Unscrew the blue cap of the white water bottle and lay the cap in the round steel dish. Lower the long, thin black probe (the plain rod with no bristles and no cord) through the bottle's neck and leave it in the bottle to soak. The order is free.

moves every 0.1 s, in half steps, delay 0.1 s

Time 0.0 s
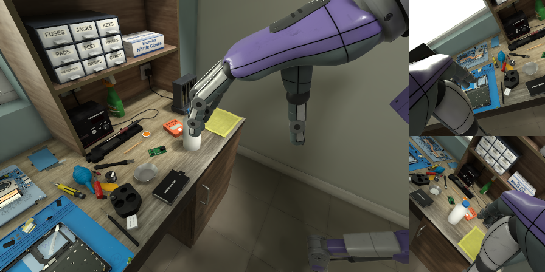C541 R584526381500600500404500526096t515488623i521606624m504606625r487607622e670508406 L516536295500600500596500474096t515512623i521394624m504394625r487393622e559524226

hold
R500504500 L500504500e496510502
R498514500e498512502 L500514500e488530507
R498526500e496526504 L498528502e481550513
R498538502e494538504 L498540500e479562513
R500548502e496548506 L498550500e479572513
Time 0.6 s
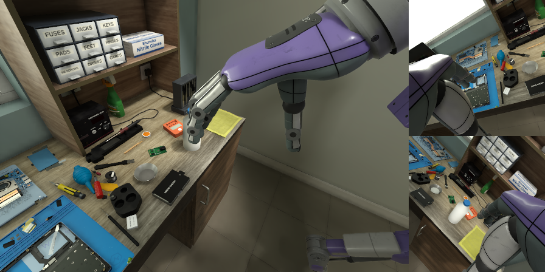C541 R584530381500600500404500526096t515488623i521606624m504606625r487607622e669510406 L516540296500600500596500474096t515512623i521394624m504394625r487393622e557530227

R500554500e496552508 L500554500500500498500e479572511
R500550500500500498500e494550508 L500552502e483566511
R498548500e494548506 L500548500e486562509
R498548500e494550506 L500548500e486562509
R500546500e496550506 L498546500e486560509
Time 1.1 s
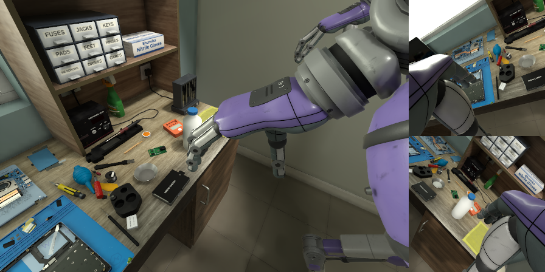C541 R584543381501600500404501526096t515488623i521606624m504606625r487607622e668523408 L516554295501600500596499474096t515512623i521394624m504394625r487393622e552548229

R500542500e496548506 L498544500e486556509
R500544500e496548506 L500544500e488556509
R500544500e496550506 L500544500e486556509
R500544500e496550506 L500544500e485556511
R500542500e494548506 L500542502e488554509
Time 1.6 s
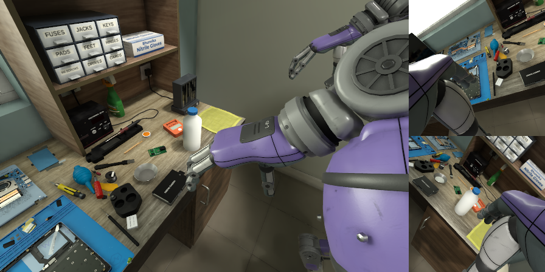C541 R584555381501600500404501526096t515488623i521606624m504606625r487607622e667536410 L515565295501600500596499474096t515512623i521394624m504394625r487393622e548563231

R500542500e494550506 L500544500e488550507
R500544500e494552506 L500544500e490546502
R500546500500500500500e494552506 L500544498e492542498
R502542498e496552506 L502540498e492536496
R502534498e494548502 L504532500e492532500
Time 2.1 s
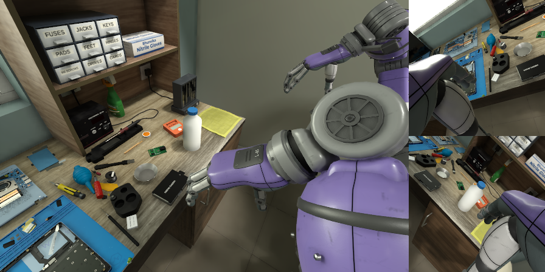C541 R584566381501600500404501526096t515488623i521606624m504606625r487607622e665549411 L515576295501600500596499474096t515512623i521394624m504394625r487393622e546576232

R502520500500500502500e494538500 L504520500500500502500e494524502
R502508500
hold
R502500498
hold
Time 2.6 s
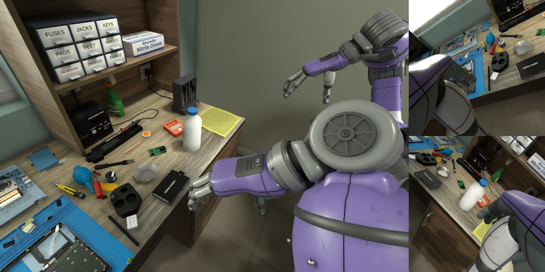C541 R585570381499600500404499526096t515488623i521606624m504606625r487607622e664556411 L516579295500600500596500474096t515512623i521394624m504394625r487393622e544580232

hold
hold
Rr500499500
Ri501500500m501500500r500482501
Ri502500500r501452490
Ri502500500m502500500r502438461 L500500500
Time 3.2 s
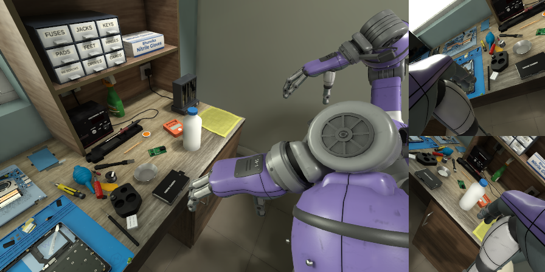C541 R584570381500600500404500526096t515488623i522605624m504606625r488595623e664556411 L516580295500600500596500474096t515512623i521394624m504394625r487393622e544581232

Rr502457449
hold
Rr501498481
Rr500500492
Rr500500496
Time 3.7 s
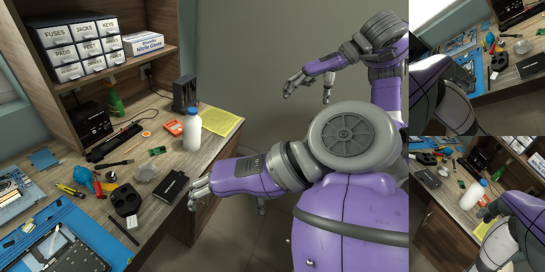C541 R584570381500600500404500526096t515488623i523606624m506606625r490540569e664556411 L516580295500600500596500474096t515512623i521394624m504394625r487393622e544581232

R500500504
R502500510498502502500
R503500522496506504500e508514504
R504498532494510506500e514520507
R504498544490512508500e515530511
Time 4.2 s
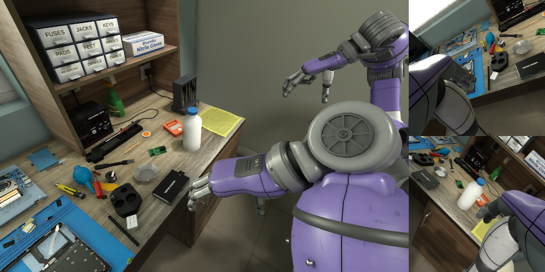C541 R585570383498600498404499529096t515488623i523606624m506606625r490540566e665558412 L516580295500600500596500474096t515512623i521394624m504394625r487393622e544581232

R505502554488516507500e515538515
R505508562486516507500e515546517
R505512566484518509500e513554521
R501518568482516509500e507560522
R497526570480516509500e499566524
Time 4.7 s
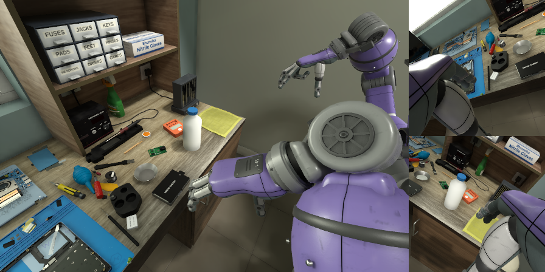C541 R585571398489598485410497543096t515488623i523606624m506606625r490540566e669569416 L516580295500600500596500474096t515512623i521394624m504394625r487393622e544581232

R489534568480514507500e489568523
R479540559480512505500e477564523
R470546551482510503500e467562522
R458548540482506501500e453558524
R445550527486502497500e439556521
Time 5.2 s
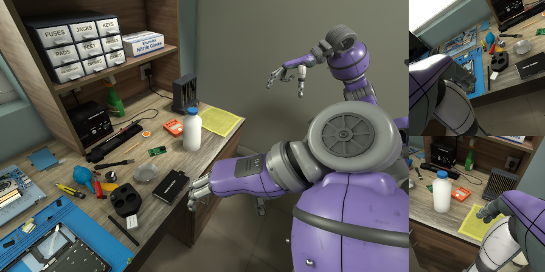C541 R580581413482593469415501552096t515488623i523606624m506606625r490540566e665586422 L516580295500600500596500474096t515512623i521394624m504394625r487393622e544581232

R435546515490500496500e427544518 Le498498500
R426540500494498494500e421530514 Le498500500
R422532488498494492500e417514510
R419522478504494490500e412502504
R421512472510494490500e418490500
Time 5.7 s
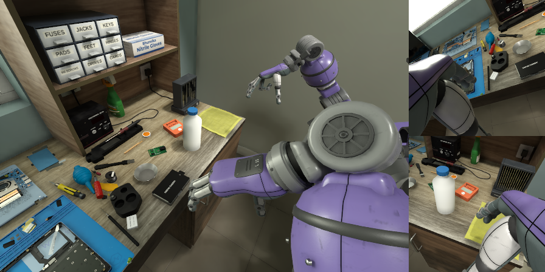C541 R562591414488592462414509550096t515488623i523606624m506606625r490540566e646596426 L516580295500600500596500474096t515512623i521394624m504394625r487393622e544581232

R426504466516494493500e422476494 Le502496496
R434498467520496493500e430472491
R440490467522498493500e435462487
R447486471522498493500e443456483 Le498502500
R455482476524500495500e451454480
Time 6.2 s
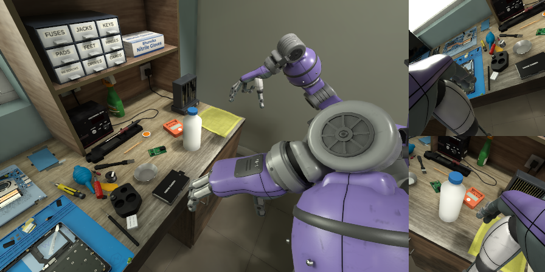C541 R545591406496597477413508548096t515488623i523606624m506606625r490540566e626590424 L516580295500600500596500474096t515512623i521394624m504394625r487393622e544580232

R463478478524500495500e459454480
R471480483522502497500e469462482
R479482487518502499500e477468485
R484484491516502499500e485472487
R488486493512502499500e488478489
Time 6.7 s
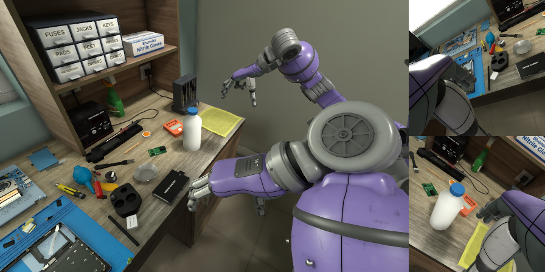C541 R537586402500600496413502550096t515488623i523606624m506606625r490540566e616580420 L516580295500600500596500474096t515512623i521394624m504394625r487393622e544581232

R494492498e494486494
hold
hold
R500500500502500500500
hold
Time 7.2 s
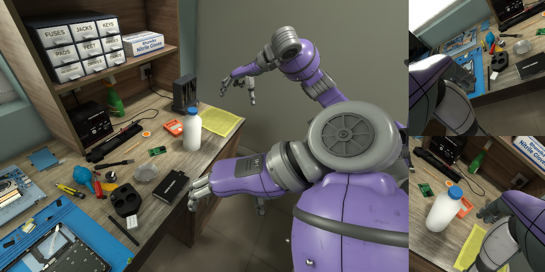C541 R536584402500600500414500550096t515488623i523606624m506606625r490540566e615576418 L516580295500600500596500474096t515512623i521394624m504394625r487393622e544581232

R498500500500500500500t500502501i500495501m500498500
R498502500498502500500t500507501i500489501m500492500 L498504506504500498500
R494502500500506500500t500511501i501486501m500488500 L495506516508500498500e500500498
R490502500500512500500t500513501i501488500m500488500 L491512528516498497500e502500492
R484502497500516500500t500512500i500489500m500488500 L488518539522496497500e502502490
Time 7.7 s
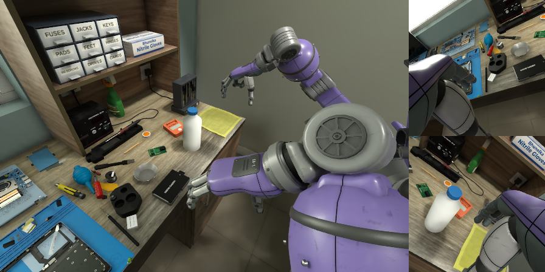C541 R535585402500600500415500553083t515497624i524592626m506596625r490540566e614576418 L515581298501600504596500474096t515512623i521394624m504394625r487393622e544581232

R480502497500520500500t500512500i500496500m500488500 L483524551528496495500e500510492
R476506497500522500500t500505500i500495500m500495500 L481528561534496494500e496524498
R474504499500524500500t500505500m500495500 L481530565536496494500
R476506499500526500500t500506500i500496500r500500499 L481532565536496494500
R476504499502526500500t500501500i500499500m500498500 L481532565536496494500
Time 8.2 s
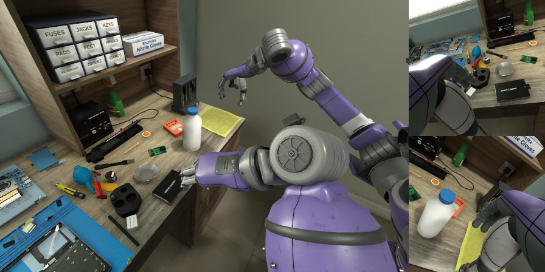C541 R530585401500600500426501568059t515510625i524583626m506584625r490540566e608574414 L511587313505595531597502477096t515512623i521394624m504394625r487393622e544585232

R474504497502526500500t500504500i500497500m500497500 L481530567538496494500
R474504497500526500500t500499500i500501500m500499500 L481530567538496496500
R476504497500524502500i500501500 L481532565536496496500
R476504499500524500500m500501500 L481532565536496494500
R476504497502524500500 L481532567536496494500
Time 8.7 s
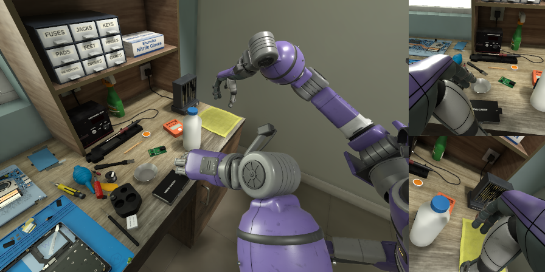C541 R523586400500600500444500583055t515512625i524582626m506582625r490540566e600572409 L506594331508580560598504482096t515512623i521394624m504394625r487393622e542598236

R474504497502526500500 L481532567536496494500e499552522
R474504497500526500500 L481534567536496494500
R476504499500526500500 L481534567536496494500
R476504497500524502500 L481532569538496494500
R476504497500524500500 L483532567536496494500
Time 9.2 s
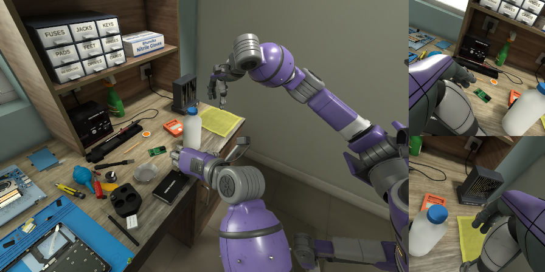C541 R517587400500600500464500593056t515511625i524582626m506582625r490540566e592570401 L501602350510557582599503486096t515512623i521394624m504394625r487393622e541612243

R474504499500526500500 L483536569536496494500
R474504499502526500500 L483536567536494494500
R476506497502524500500 L483536567538494494500
R476504497502524500500 L487540565538494494500
R474504497500524500500 L491546564536496494500
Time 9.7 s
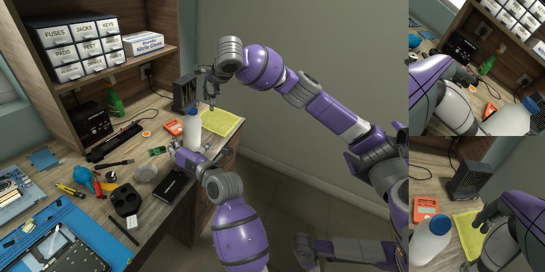C541 R511589399500600500486500599056t515511625i524582626m506582625r490540566e583569391 L496609368509526596600502491096t515512623i521394624m504394625r487393622e545628256

R476504497500522500500 L495546554532496496500
R480504499500520502500 L500542544528496495500
R488502499502514502500 L501532530520496497500
R492500500502508500500 L501524520514498497500
R496500500500504500500 L502512510
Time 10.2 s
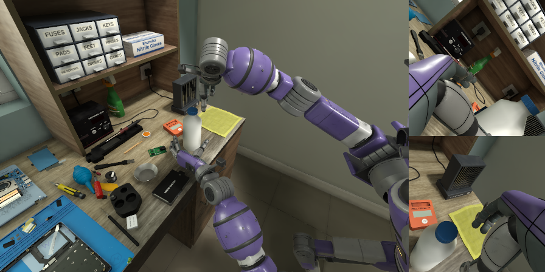C541 R506589399500600500503500600056t515511625i524582626m506582625r490540566e576568377 L495619380506502600600500494096t515512623i521394624m504394625r487393622e555642270

R498500498500502500500 L502504504
R500500500
hold
hold
L500500510t500498501i500502501m500502500r500502500
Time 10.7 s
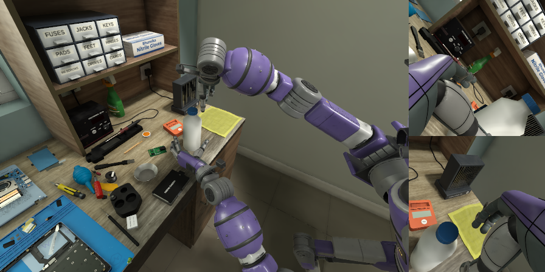C541 R505590399500600500504500600056t515511625i524582626m506582625r490540566e575568375 L496620380506500600600500494096t515512623i521394624m504394625r487393622e556643272

R500502500 L501498522t500496501i500505501m500505500r500505500e499490518
R500504500 L502498540t500496501m500505500r500505500e500484534
R498508502 L502498550t500494501i500506500m500505500r500505500e502482546
R498510502 L503500560t500494500i500505500m500505500r500505500e503474554
R500510500 L503500564t500496501i500502501m500501500r500504500e501466554
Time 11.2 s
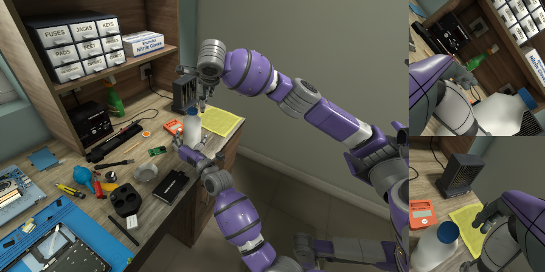C541 R505591399500600500504500600056t515511625i524582626m506582625r490540566e575568375 L496619389507500600600500493090t515506625i521402625m504400625r488400622e556641278

R500508500 L503498558t500486501i500507501m500504500e502466550
R500508500 L504500548t500497500i500502500m500501500e502472542
R498506500 L502500534t500491500i500506500m500504500e502478532
L501500522t500507499i500496499m500501500e503484520
L502500510e502492510
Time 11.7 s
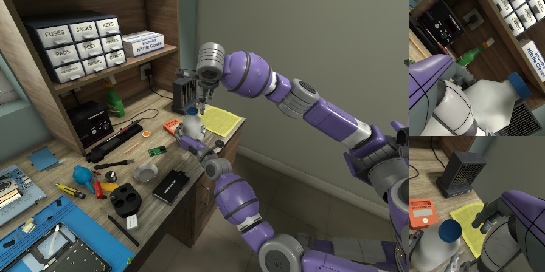C541 R505593399500600500504500600056t515511625i524582626m506582625r490540566e575570377 L496619402506500600600500494075t515496625i521408626m504404625r488403622e557633290

Lt500507499m500499500
L500500500
hold
Lt500497500i500503500m500503500r500503500
L498498500t500494500i500505500m500505500r500505500
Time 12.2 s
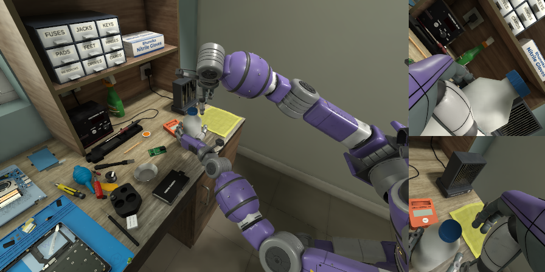C541 R505593399500600500504500600056t515511625i524582626m506582625r490540566e575570377 L497619403506500600600500494084t515503624i521404625m504404625r488403622e557632291

L498496500i500505500m500505500r500505500
Lt500495500i500506500m500505500r500505500
Lt500495500i500501500m499500500r500505500e496496496
Lt500495500m500499500r500505500
Lt500488501i500508501m500504500r500502500
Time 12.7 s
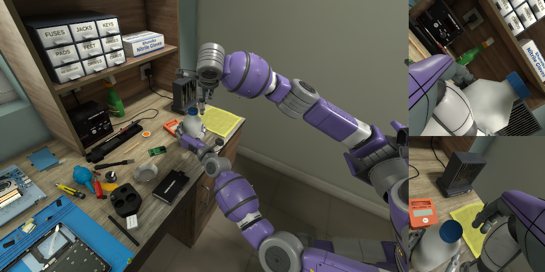C541 R505593399500600500504500600056t515511625i524582626m506582625r490540566e575570377 L496619402506500600600500494072t515496624i521409625m504408625r488409621e556631291

Lt501475498i500517500m501509499r500504500e496496496
Lt502465495i500523499m500512499r500506500
Lm500510499
Lt502466494i499523498m500512499r501507500e496496498
Lr501507500
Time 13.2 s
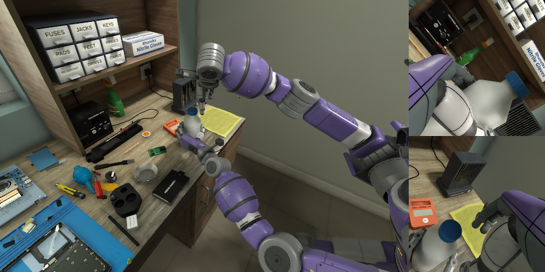C541 R505592399500600500504500600056t515511625i524582626m506582625r490540566e575570377 L496619402506500600600499494062t515489625i521413626m504412625r487412622e556631290

Le496494498
Lr500506500
Le494494498
L500496500
L500490500
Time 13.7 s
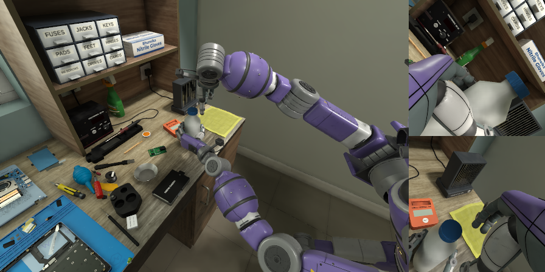C541 R505593399500600500504500600056t515511625i524582626m506582625r490540566e575570377 L496619402506500600600500494058t515488624i520415626m504415625r487415622e555629289

L502484500e492488494
L508478498e488486489
L516482491e489496479
L527488483e489508469
L531496479t504469494r501506499e492516466
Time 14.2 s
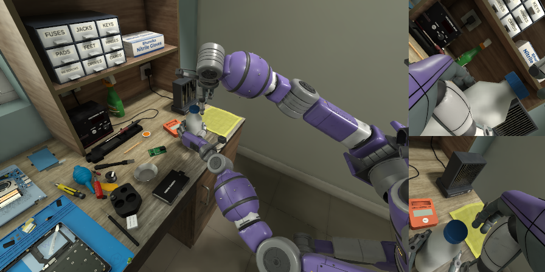C541 R505592399500600500504500600056t515511625i524582626m506582625r490540566e575569377 L498616401506500600600499494058t514488624i520415626m503415625r487415622e552628287

L533498480e495522470
L527502483e501522478
L519504489e505518486
L508508494e504512494
L504514498e506510498
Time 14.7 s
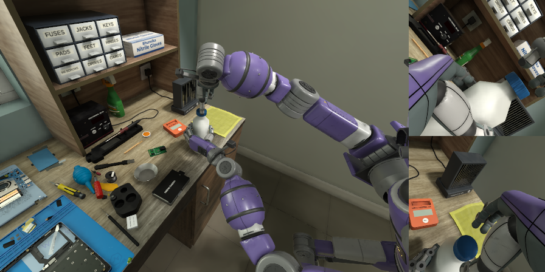C541 R505592399500600500504500600056t515511625i524582626m506582625r490540566e575569377 L505616397506500600600499494058t515488624i520415626m503415625r487415621e552633280

L500512500e504506500
L500506500e504504502
Le502502500
hold
hold
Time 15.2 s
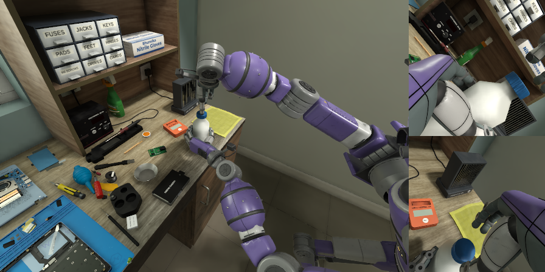C541 R505593399500600500504500600056t515511625i524582626m506582625r490540566e575569377 L505619397506500600600500494058t515488624i520415626m503415625r487415621e553634280

R500508500t500502500i500499500m500499500 L500500500
R502516500t500509499i500496499m500496499r500500499
R502526500t500502500i500499500m500499500r500500501
R502532500t500509499i499495500m500495499r500500499
R500530500t500497500i500500501m500500501r500500501
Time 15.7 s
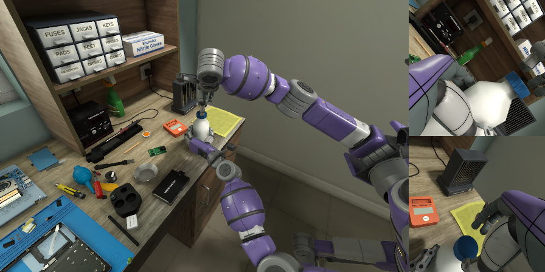C541 R505596399500600501504499600049t515516624i524580625m506580625r490540566e576571379 L505619397506500600600500494058t515488625i520415626m503415625r487415621e553634280

R500522500
R500510500i500502500
hold
R500500500
hold
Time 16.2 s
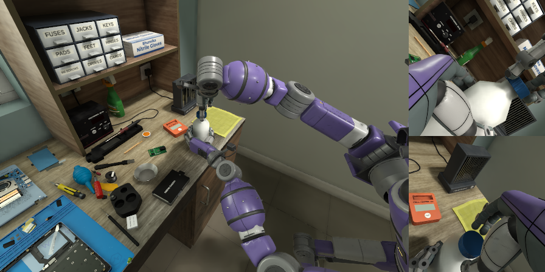C541 R505600399500600501504499600051t515514624i523580626m506579626r490540566e576574382 L505619397506500600600500494058t516488625i520415626m503415625r487416621e553634280

Rt500503501i500497500m500496500
Rt500506501i500495500m500494500
Rt500505500i500495500m500494499
Rt500505500i500495500m500494500
Rt500505500i500494500m500494500 Lt501469493i501519498
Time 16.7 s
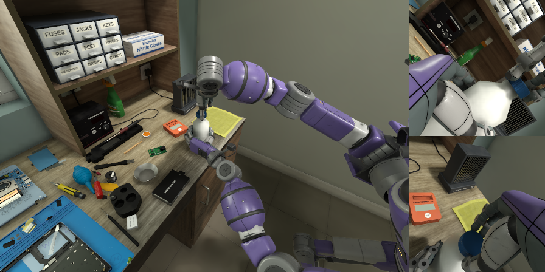C541 R505600399500600500504500600040t515519625i523575626m506573625r490540566e576574382 L505619397506500600600500494058t516488625i520415626m503415625r487416621e553634280

Rt500504500i500494500m500495500
R498500500500498500500t500501500i500494500m500494500
Rt500508498i500496499m500497499
Rt501522494i499491497m500492496r500500497
Rt503534489i498486496m500487494
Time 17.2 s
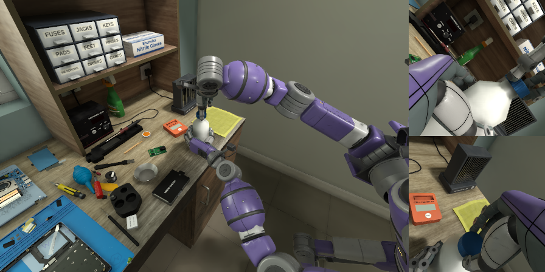C541 R505600399500600500503499600033t515521625i524570626m506568626r490540566e576574382 L505619397506500600600499494058t516488624i521415626m504415625r488415621e553635280

Rt504535487i498484495m500485493r500500497
Ri498482495m500484494r500500497
Rt503526492i499486496m500487495
Rt503523493i498487497m499488496r500500497
R500498500500498500500r500501497
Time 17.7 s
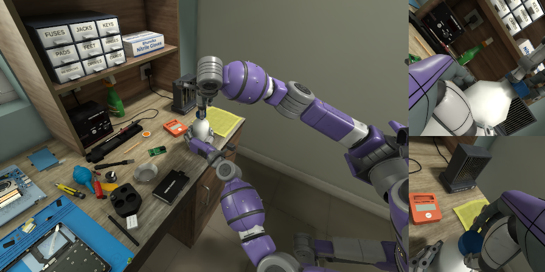C541 R505600399500600500503500600030t515524624i524570625m506568625r490540561e576574382 L505619397506500600600499494057t516488624i521415626m504415625r488415621e553634280

hold
R502498500500498500500t504524493m500489496r500501497 Lt499470494
R502498500500488500500
R500498500500474500500
R500498500500454500500r500501499
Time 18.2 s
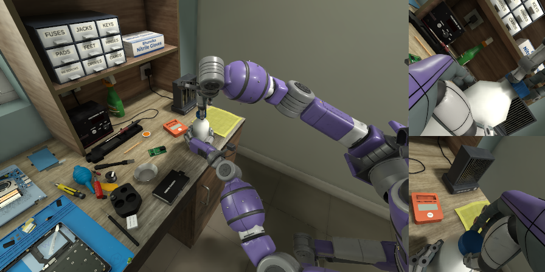C541 R505600399500600501497499600030t516524624i523571625m505568625r490542557e577574384 L505619397506500600600499494058t516488624i521415626m504415625r488415621e553634280

R498498500500436500500
R498498500500416500500t500527492i499484496m500488496r500501499
R500498500498406500500t499530490i499483495m500487495
R500498498498434500500t500534488i498481495m500486494
R500498498m500485494
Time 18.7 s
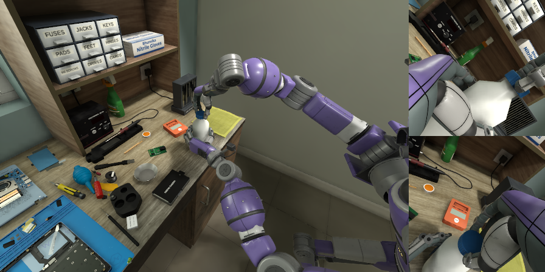C541 R505600399500600501437500578030t515524624i524570625m505567625r490543556e588576400 L505619397506500600600499494058t516488624i521415626m504415625r488415621e553634280

R498498496500496502500
Rt504533488
hold
R500498500500498500500t504532489i498483495m501486494 Lt499472494i500518498m500507499
R500498500500490498500t504529491i499485496m501488495 L500500500500504502500t499475495i500516498m500506499
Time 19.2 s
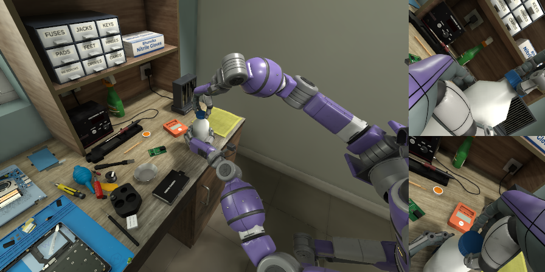C541 R505600399499600501433499575030t514524624i523570626m505567625r490543556e590577402 L505619397506500600600499494058t516488624i521415626m504415625r488415621e553634280

R500498500500478498500t503526492i499486496m501489496 L500500502500508502500t498478497i500515499m500505500r501505500
R500498500498458500500t503522494i499488497m500491497 L498500502500514502500t498479497i500514499r501504500
R500498498498440500500t502517496i498491498m500493498 L498500502500520500500t498480497i500513499
R500500498500430500500t503516496i498492498 L498500502500524500500t498481497i500512499m501504499
R498500498500432500500t503517496 L496500502500522500500
